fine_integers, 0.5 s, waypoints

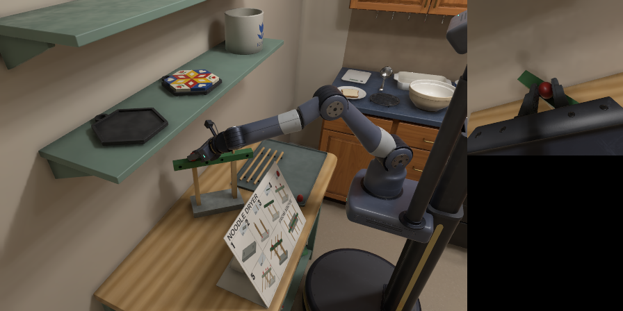R 749 326 1135, 82 -1 -57, -2 -100 0, 25. Base. Camera 142 1182 1865, 37 -73 -58, -90 -44 -2
74920,32615,113479,27769,-245,14595,2535,0,0,0

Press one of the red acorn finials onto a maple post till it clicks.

74924,32603,113861,27687,-382,14491,1483,1,9,1
